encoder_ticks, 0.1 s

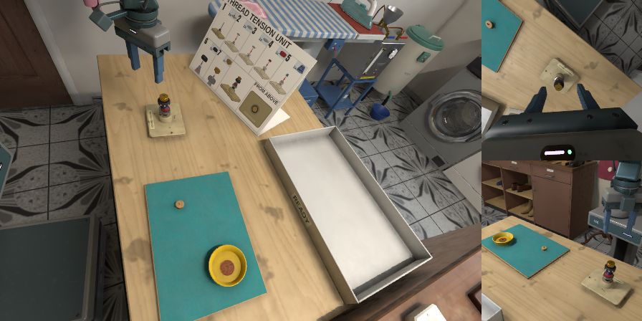R joints -50 29 -33 83 17 73 148, 546 250 209, 0 0 -100, -73 69 0, 60. Torso joints 435. Camera 562 -274 598, 32 49 -81, 94 -24 23
1482,2382,1669,2988,2236,2875,3734,60,435

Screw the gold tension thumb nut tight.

1480,2328,1690,3036,2199,2869,3613,60,435
